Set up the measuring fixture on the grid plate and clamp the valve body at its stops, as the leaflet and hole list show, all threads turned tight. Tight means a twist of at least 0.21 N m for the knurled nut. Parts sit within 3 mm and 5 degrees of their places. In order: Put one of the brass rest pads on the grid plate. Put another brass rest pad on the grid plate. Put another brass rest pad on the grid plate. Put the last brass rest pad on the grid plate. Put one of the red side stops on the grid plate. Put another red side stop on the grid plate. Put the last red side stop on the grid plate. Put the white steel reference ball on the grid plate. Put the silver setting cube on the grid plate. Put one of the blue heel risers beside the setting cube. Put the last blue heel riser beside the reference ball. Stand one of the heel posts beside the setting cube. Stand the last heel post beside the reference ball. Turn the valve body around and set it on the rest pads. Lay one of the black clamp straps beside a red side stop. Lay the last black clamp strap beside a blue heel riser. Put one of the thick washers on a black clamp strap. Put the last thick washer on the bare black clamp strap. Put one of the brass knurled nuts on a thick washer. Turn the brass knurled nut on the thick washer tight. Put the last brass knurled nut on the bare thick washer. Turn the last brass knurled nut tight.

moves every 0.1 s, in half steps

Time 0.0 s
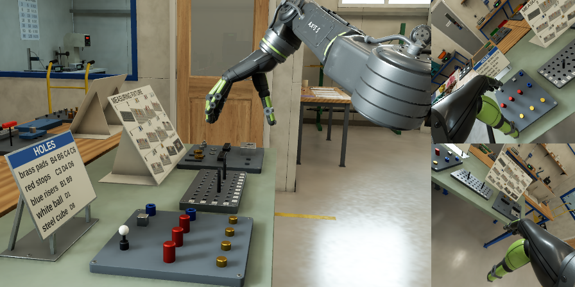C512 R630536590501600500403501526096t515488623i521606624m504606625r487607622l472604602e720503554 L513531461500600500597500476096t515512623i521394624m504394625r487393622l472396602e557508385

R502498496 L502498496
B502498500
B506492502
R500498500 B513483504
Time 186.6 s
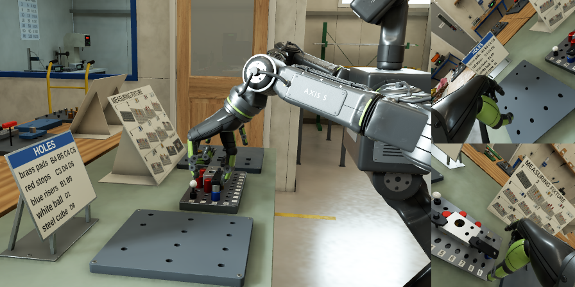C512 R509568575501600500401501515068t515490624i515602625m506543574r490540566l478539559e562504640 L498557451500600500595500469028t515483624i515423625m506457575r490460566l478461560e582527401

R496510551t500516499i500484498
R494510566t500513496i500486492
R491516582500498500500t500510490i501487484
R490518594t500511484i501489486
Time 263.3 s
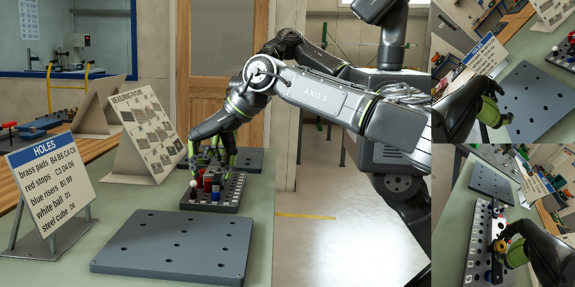C512 R508576562500600500439500421022t515528624i524565625m507566625r490543556l478542551e563493635 L499557451500600500595500469028t515483624i515423625m506457575r490460566l478461560e582528401

R502498501499546502500
R504498502498542499500e505436441
R504500502499540497500e501474470
R504500502501546498500e493514506
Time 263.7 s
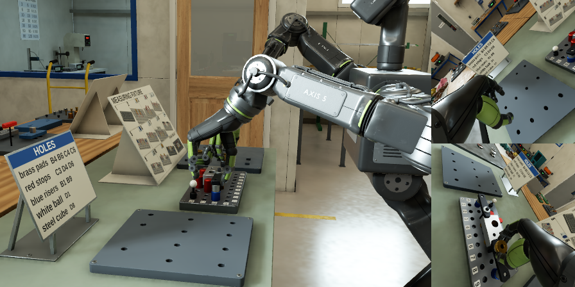C512 R508576562500600500417500444022t513528624i524564625m507566625r490543556l478542551e564482625 L498557451500600500595500469028t515483624i515423625m506457575r490460566l478461560e581528401

R504498502500546500500e487534523
R502498501499536502500e487532518
R502498501499524502500
R502498501500518500500e491516505
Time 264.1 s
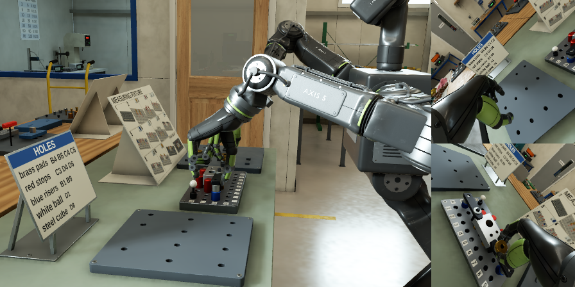C512 R508576562500600500406500465022t512528624i524564625m507566626r490543556l478542551e562487629 L498557451500600500595500469028t515483624i515423625m506457575r490460566l478461560e581528401

R502498501500518500500t508534486m498481492
R501498503500518500500e492514503
R501498503500518500500
R501498503498518499500
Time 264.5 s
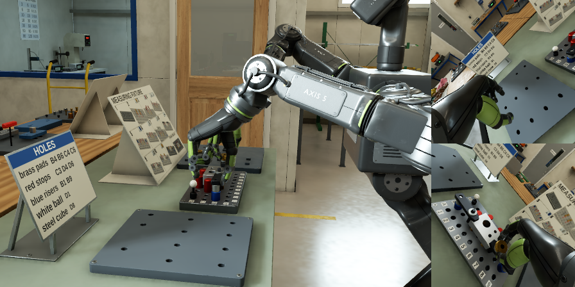C512 R508576562500600500403500477022t513528624i524564625m505566625r490543556l478542551e561490629 L498557451500600500595500469028t515483624i515423625m506457575r490460566l478461560e581528401

R504498502500518500500
R504498502500518500500
R502498501500518500500t509534486i497482494
R504498502500518500500
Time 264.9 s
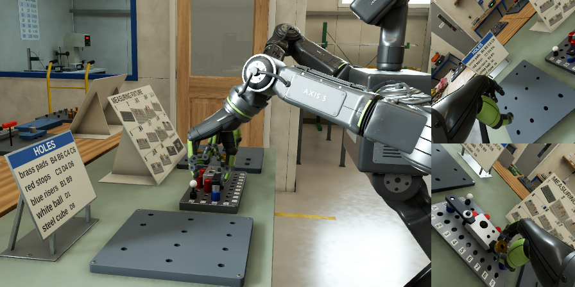C512 R508576562500600500400500490022t513528624i524564625m505566625r490543556l478542551e559490627 L498557451500600500595500469028t515483624i515423625m506457575r490460566l478461560e581528401

R504498502500518500500
R504498502500518500500
R504498502500518500500
R504498502500518500500
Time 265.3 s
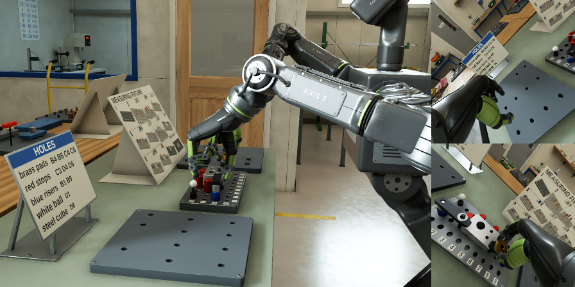C512 R508576562500600500400500503022t514528624i525564625m505566626r490543556l478542551e558490624 L498557451500600500595500469028t515483624i515423625m506457575r490460566l478461560e582528401

R504498502500518500500
R504498502500500500500
hold
hold
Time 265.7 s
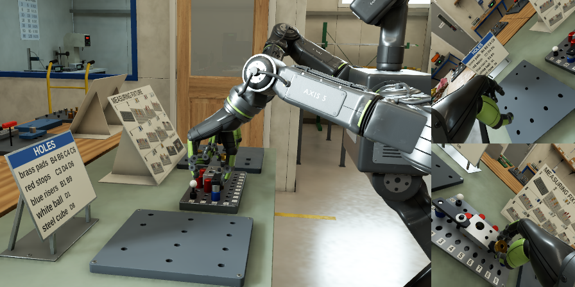C512 R508576562500600500400500504022t514528624i525565625m505565625r490543556l478542551e557490624 L498557451500600500595500469028t515483624i515423625m506457575r490460566l478461560e582528401

Ri496481493
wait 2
R503498503500504500500
R503498503500510500500
R503498503500516500500
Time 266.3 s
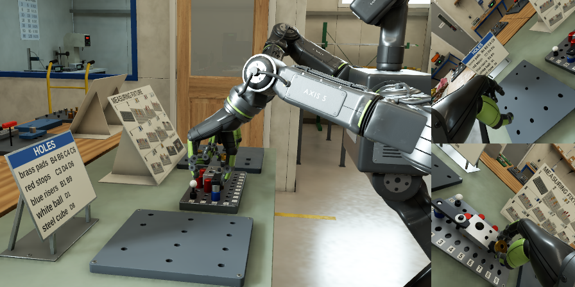C512 R508576562500600500400500507022t514528624i524565625m505565625r490543556l478542551e557490623 L498557451500600500595500469028t515483624i515423625m506457575r490460566l478461560e582528401

R503498503500520500500
R503498503500522500500
R503498503500522500500
R503498503500520500500
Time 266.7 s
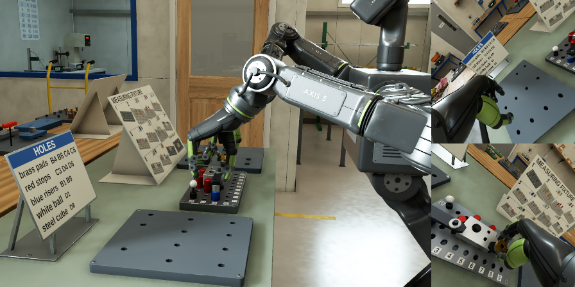C512 R508576562500600500402500521022t514528624i524565625m505565625r490543556l478542551e555490620 L498557451500600500595500469028t515483624i515423625m506457575r490460566l478461560e582528401

R503498503500514500500
R503498503500510500500e497494488
Re500494491
hold
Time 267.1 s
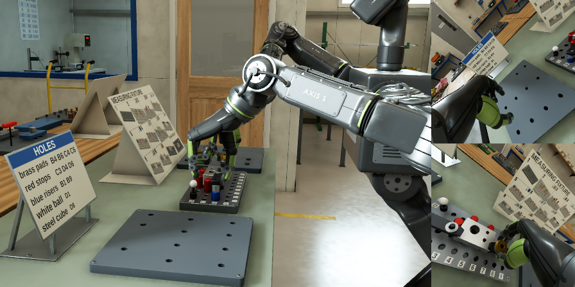C512 R508576562500600500404500528022t514528624i524565625m505565625r490543556l478542551e555489618 L498557451500600500595500469028t515483624i515423625m506457575r490460566l478461560e581528401

hold
hold
R503498503500506500500
R503498503500514500500
R503498503500524500500
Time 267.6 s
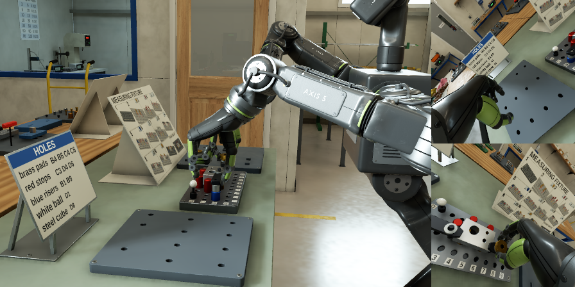C512 R508576562500600500405500532022t514528624i524565625m505565625r490543556l478542551e554489617 L498557451500600500595500469028t515483624i515423625m506457575r490460566l478461560e581528401

R503498503500530500500
R503498503500532500500
R503498503500532500500
R505498504500526500500
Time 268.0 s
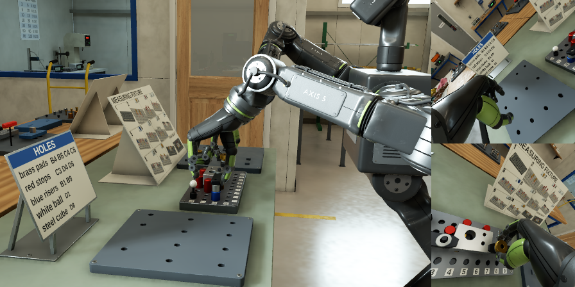C512 R508576562500600499414500552022t513528624i524564625m505566626r490543556l478542551e552489612 L498557451500600500595500469028t515483624i515423625m506457575r490460566l478461560e581528401

R505498504500516500500
R505498504500508500500
Rt511534485i496480492m501482491
hold
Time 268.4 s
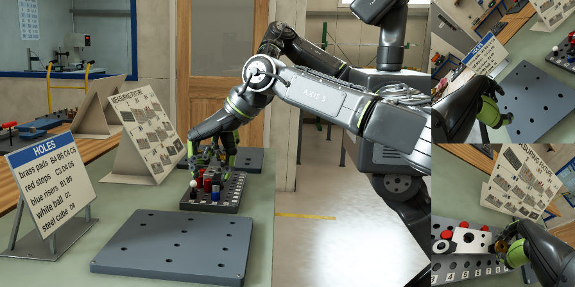C512 R508576562500600499418500557022t513528624i524564625m506566626r490543556l478542551e551489610 L498557451500600500595500469028t515483624i515423625m506457575r490460566l478461560e581528401

hold
R503496503t505518495i498490497m499490497
Rt499500500i500499500m499500500e502492492
R503494503t500498500i500502500m499502500
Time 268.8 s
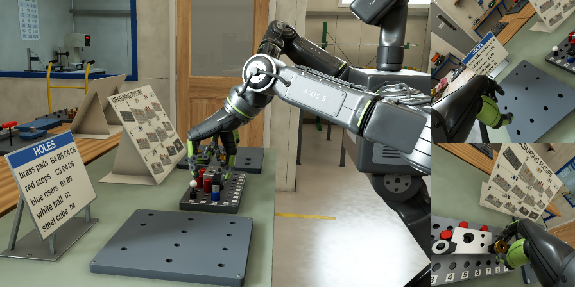C512 R508576562500600499418500558025t512526624i525565626m506567626r490543556l478542551e551489610 L498557451500600500595500469028t515483624i515423625m506457575r490460566l478461560e581528401

R503492503t500496500i500504500m499504500
R503490503t501491500i500510500m499509500r500499502l500499501
R502488501t502490500i499512500m500509500r501496504l501498505
R502480501t502494500i499508499r500499505l500499504
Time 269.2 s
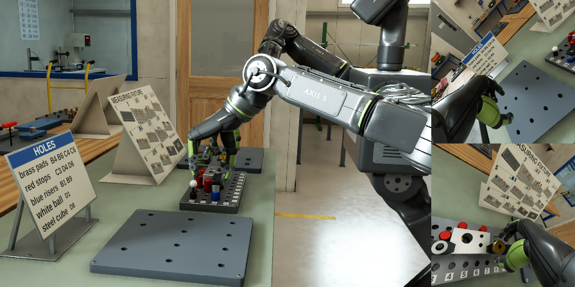C512 R508574562500600500418500558045t514517624i524577626m506576626r490541559l478540554e552488610 L499557451500600500595500469028t515483624i515423625m506457575r490460566l478461560e581528401

R500472504i499502499r500499503l501498504
R495472524500498500500t501500500r500501504l501499504
R488476550500494500500l501499504
R483488576500490500500r500501503
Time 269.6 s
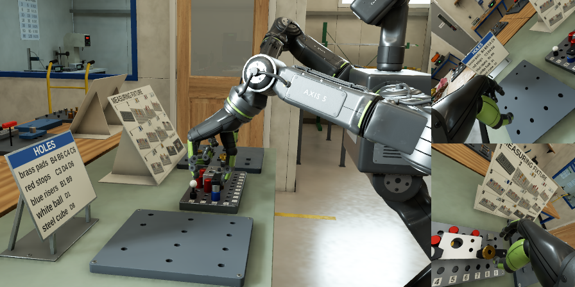C512 R506569569500600500417500555046t515516624i524577625m506577626r490541563l479539558e556486616 L498557451500600500595500469028t515483624i515423625m506457575r490460566l478461560e581528401

R479502589500488500500r500500502e533512572
R477510593500486500500e534530579
R475510592500486500500r500499501e534546584
R475512592500486500500r500499501e537556583
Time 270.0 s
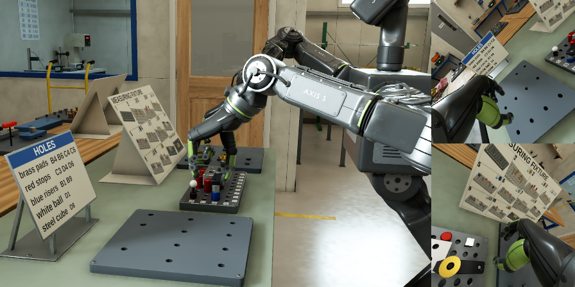C512 R500571589501600500412501547046t515516624i524577625m506577626r490541565l479539559e563492633 L498557451500600500595500469028t515483624i515423625m506457575r490460566l478461560e581528401

R475512592501486503500e539554573
R476514595501486503500e543548564
R477512593499488502500e542552557
R474514594500488500500
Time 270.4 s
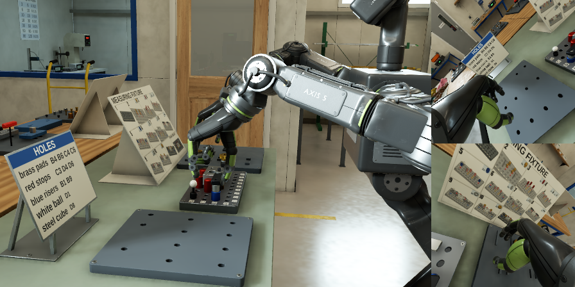C512 R495574609500600500407501538046t515516624i524577625m506577626r490540566l479539559e572503648 L498557451500600500595500469028t515483624i515423625m506457575r490460566l478461560e582528401

R474516594500486500500
R475518592499486502500
R476520590499488502500
R479524585502490501500
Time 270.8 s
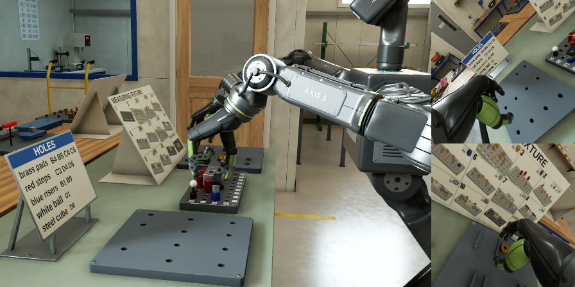C512 R489579629501600499404501529046t515516624i524577625m506577626r490540566l479539559e578511655 L498557451500600500595500469028t515483624i515423625m506457575r490460566l478461560e582528401

R483530571502492501500e509536513
R487534551
R492532532
R498518514
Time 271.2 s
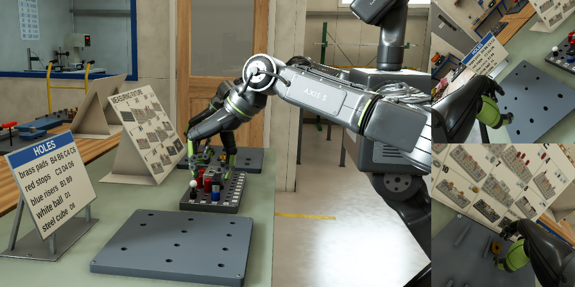C512 R486586638501600500403501526046t515516624i524577625m506577626r490540566l479539559e579517656 L498557451500600500595500469028t515483624i515423625m506457575r490460566l478461560e582528401

R501508503
hold
R503498499
hold
hold
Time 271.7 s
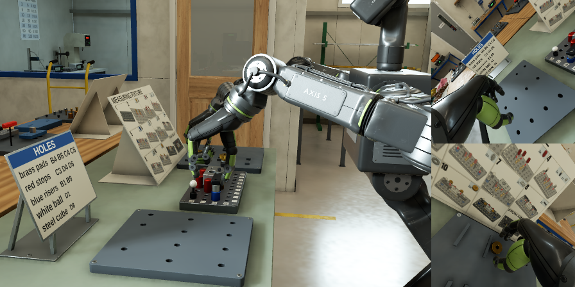C512 R486587638500600500403500526046t515516624i524577625m506577626r490540566l479539559e579517656 L498557451500600500595500469028t515483624i515423625m506457575r490460566l478461560e582528401

R500506500t500505500i500496500m500494499
R500514500499498502500
R501520498t500505500i500496501m500495500
R500520500t500504500i500496500m500496500
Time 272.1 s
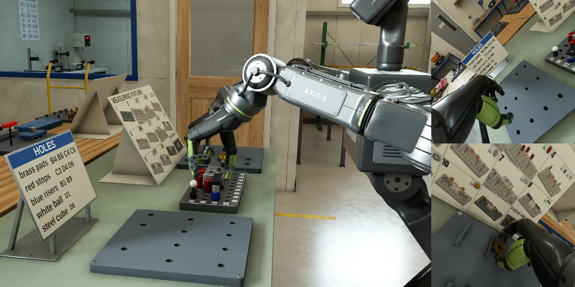C512 R486590638500600500403500525036t515521624i524573625m506571625r490540566l479539559e579519656 L498557451500600500595500469028t515483624i515423625m506457575r490460566l478461560e582528401

R500514500t500504500i500496500m500496500
R502506501t500504500i500495500m500495500
R503502499t500504500i500496500m500496500
Rt500504500i500495500m500495500
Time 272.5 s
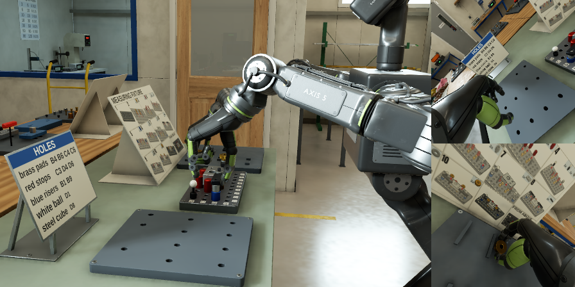C512 R485592638500600500403500525027t515525624i524568625m506567626r490540566l479539559e578520656 L498557451500600500595500469028t515483624i515423625m506457575r490460566l478461560e582528401

Rt500499500i500495500m501500500
Rt500501500i499500500m500499500
Rt501508498i499499499m500497498r500500499
Rt501514497i499497499m500494498r500500497l500500498
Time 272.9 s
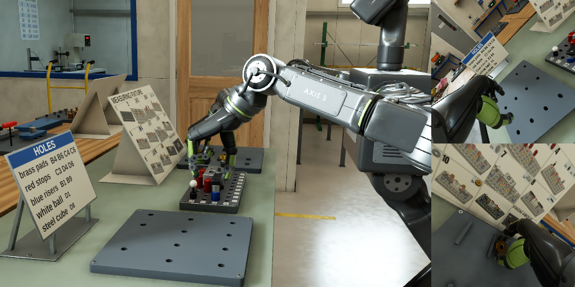C512 R485592638500600500403500525026t515525624i523567625m506567625r490540565l479539559e578520656 L498557451500600500595500469028t515483624i515423625m506457575r490460566l478461560e582528401

Rt501511497m500495498l501500497
Ri500496499r500500497
R502496501r500500497l501501497
R502490501t500509498r500500497
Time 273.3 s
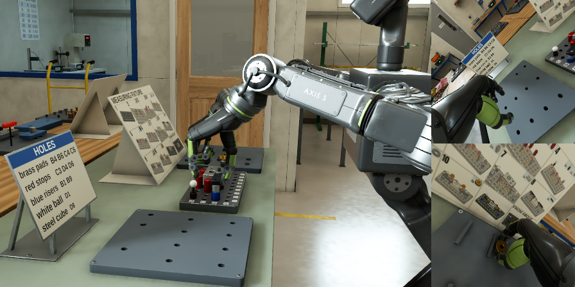C512 R486592638500600500403500525025t515526624i524566625m506567625r490540561l479539555e578520656 L498557451500600500595500469028t515483624i515423625m506457575r490460566l478461560e582528401

R503480497500498500500r500500497l500500498
R505470480500486500500r500501497l500500498
R510466458500472500500
R514464436500456500500e504484500
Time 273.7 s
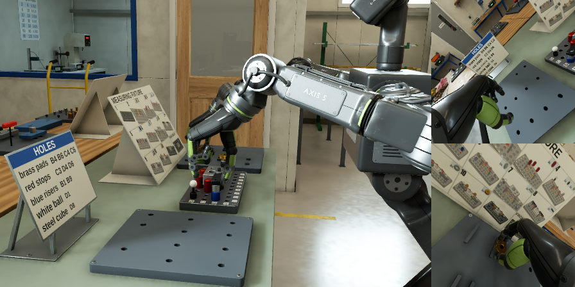C512 R487586632500600500401500511025t515526624i524566625m506567625r490541558l479539553e579518657 L498557451500600500595500469028t515483624i515423625m506457575r490460566l478461560e582528401

R515464419500444500500t501512498i499495499m500493498r499501498l500501499e501486498
R515466410500438500500t501513497e494490495
R517470406500434500500t501514497i499494499l500501499e488494492
R519472405500434500500m499492497r500501499l500501499e481498489
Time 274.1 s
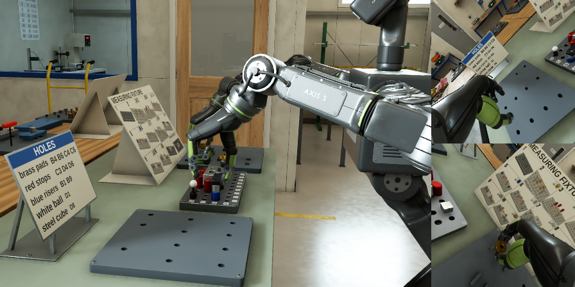C512 R490580613500600500407500464025t515527624i524566625m506567625r490542557l478541552e579516656 L498557451500600500595500469028t515483624i515423625m506457575r490460566l478461560e582528401

R519472405500436500500e474502486
R518474407498436499500r500501499l500501499e468506483
R517474406498434499500e460508477
R518474409500436500500e454504470
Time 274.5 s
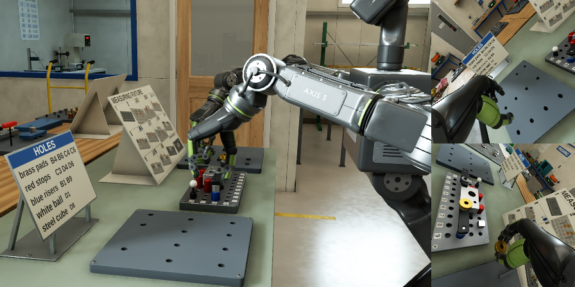C512 R493574592500600500434500425025t515527624i524566625m506567625r490543556l478542551e572516652 L498557451500600500595500469028t515483624i515423625m506457575r490460566l478461560e582528401

R518474407500436500500
R518472409500436500500
R518472409500436500500
R518474407500436500500
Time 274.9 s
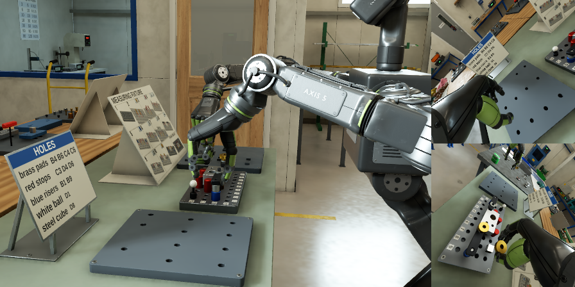C512 R497569572500600500476500403025t515527624i524566625m506567625r490543556l478542551e561518643 L498557451500600500595500469028t515483624i515423625m506457575r490460566l478461560e582528401

R518474407500436500500e439500432
R518474409500436500500e437496421
R518474409500438500500e441498413
R520482408500438500500e444506406
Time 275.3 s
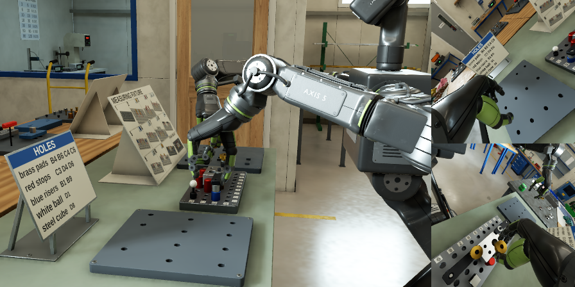C512 R500564552500600500523500403025t515527624i524566625m506567625r490543556l478542551e548517626 L498557451500600500595500469028t515483624i515423625m506457575r490460566l478461560e582528401

R519490410500440500500e448506397
R517508415500448500500e461508403
R516522428500464500500
R511532457500482500500
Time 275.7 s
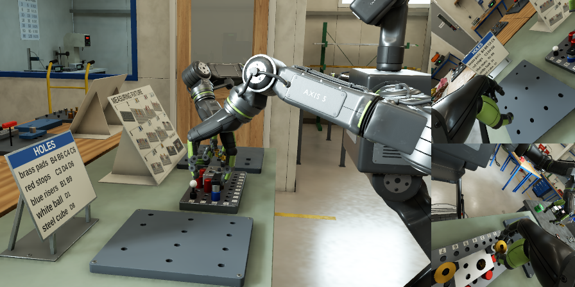C512 R503567534501600500554500416025t515527624i524566625m506567625r490543556l478542551e539519607 L498557450500600500595500469028t515483624i515423625m506457575r490460566l478461560e582528401

R507534481
R502524496
R502510501
hold
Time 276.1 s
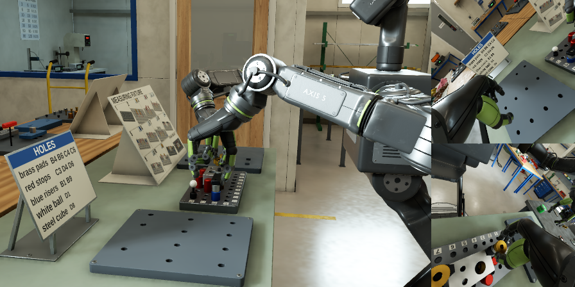C512 R504571533501600500555500416025t515527624i524566625m506567625r490543556l478542551e538523604 L498557451500600500595500469028t515483624i515423625m506457575r490460566l478461560e581528401

hold
hold
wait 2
R504498502
R504498500498498499500t500513497m500493498
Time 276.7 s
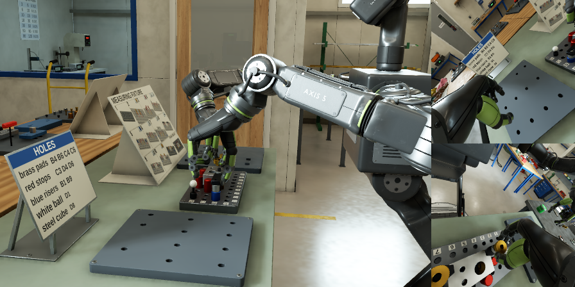C512 R504571533500600500555500416025t515527624i524566625m506567625r490543556l478542551e538523604 L498557451500600500595500469028t515483624i515423625m506457575r490460566l478461560e582528401

R504500500
R504504502
R504506502
R502508501
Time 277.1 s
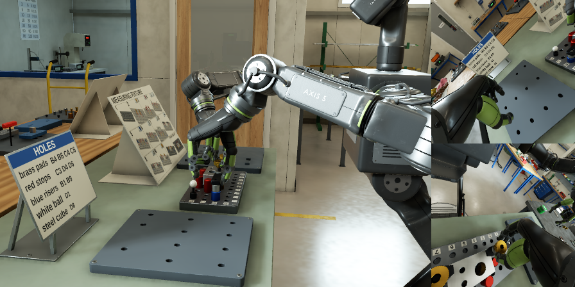C512 R504573532501600500556499417025t515527624i524566625m506567626r490543556l478542551e538524604 L498557451500600500595500469028t515483624i515423625m506457575r490460566l478461560e582528401

R502508501
R504508502
R504506502
hold
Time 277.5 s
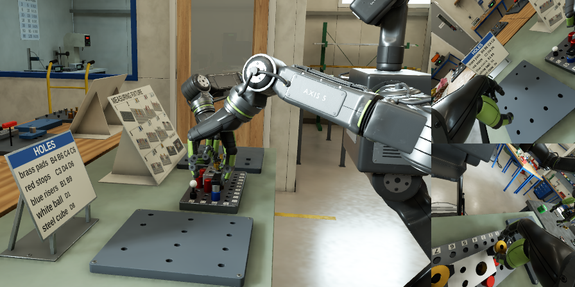C512 R504574533501600499555499417025t515526624i523565625m506566625r490543556l478542551e538525604 L498557451500600500595500469028t515483624i515423625m506457575r490460566l478461560e581528401

R504496502
hold
R502498501
hold
hold
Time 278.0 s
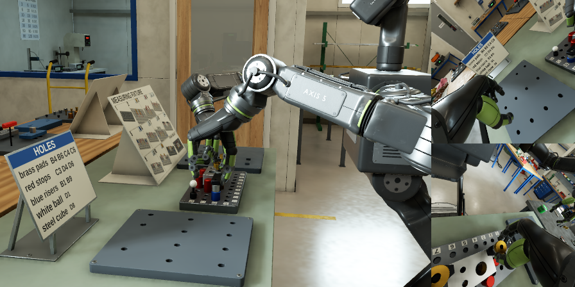C512 R504574533501600499556499417025t515526625i524565625m506566625r490543556l478542551e538525604 L498557451500600500595500469028t515483624i515423625m506457575r490460566l478461560e582528401

hold
R504500500499514502500
R504502500499530502500
R504502500500550500500
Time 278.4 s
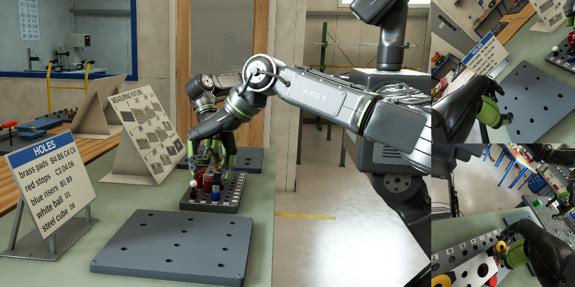C512 R504574532500600499546499411025t514526625i524565625m506566625r490543556l478542551e539525608 L498557451500600500595500469028t515483624i515423625m506457575r490460566l478461560e582528401

R502502501500566500500e519476550
R502502501500582500500
R504500502500590500500t503515496e526436540
R504500502500584500500
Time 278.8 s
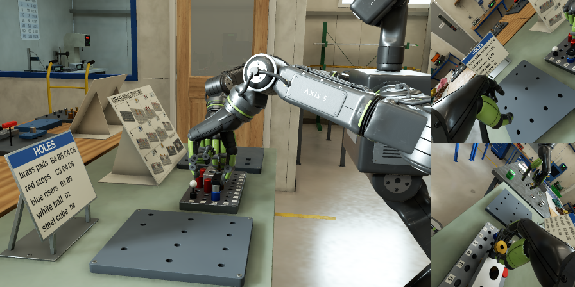C512 R504574532500600500483500401024t513526624i524565625m506566625r490543556l478542551e544516618 L499557451500600500595500469028t515483624i515423625m506457575r490460566l478461560e582528401

R504500502498572499500e523410497
R504500502498566499500
R504502500500562500500
R504502502502558501500e521410439
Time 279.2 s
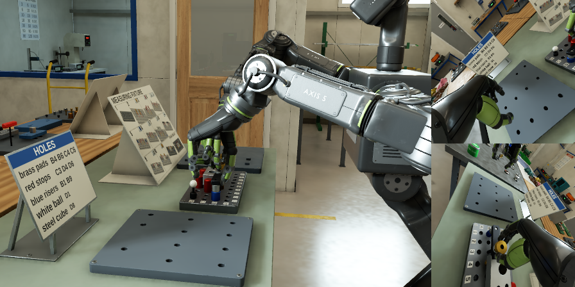C512 R504574532500600499439500420024t513526624i524565625m506566625r490543556l478542551e549496614 L498557451500600500595500469028t515483624i515423625m506457575r490460566l478461560e582528401

R504502502502556501500e515438448
R504502500500554500500e502478468
R504502500500562500500e486514487
R503502499500582500500t505513497e470544488
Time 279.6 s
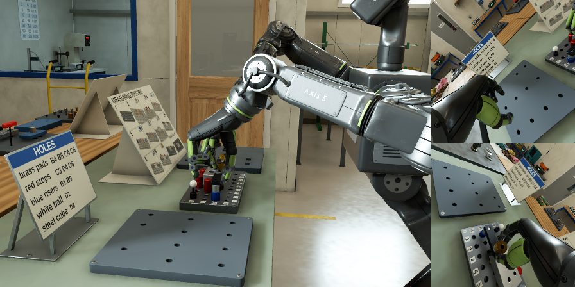C512 R504574532500600500415500448024t513527624i524565625m506567625r490543556l478542551e550489608 L498557451500600500595500469028t515483624i515423625m506457575r490460566l478461560e581528401

R500500500500598500500e467542463
R500500500500606500500
R501500498502608501500
R501500498502608501500e471536414
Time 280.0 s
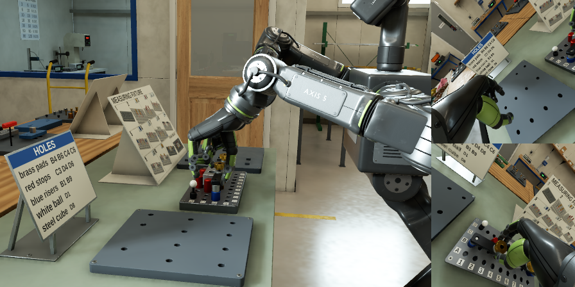C512 R503574532500600499405500531024t514526624i524565625m506566625r490543556l478542551e545494596 L499557451500600500595500469028t515483624i515423625m506457575r490460566l478461560e581528401

R501500498500608500500e461582431
R500500500498608499500e460612442
R502500501499608497500e473602435
R504500502501610498500
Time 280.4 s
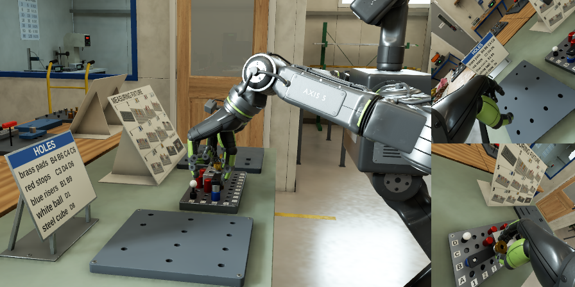C512 R503574532500600499456501590024t514527624i524565625m505567625r490543556l478542551e538513583 L498557451500600500595500469028t515483624i515423625m506457575r490460566l478461560e581528401

R504502502501610498500e504520420
R504502502501608498500e514492423
R504500502500602500500e517486429
R503500503498584499500e513492442
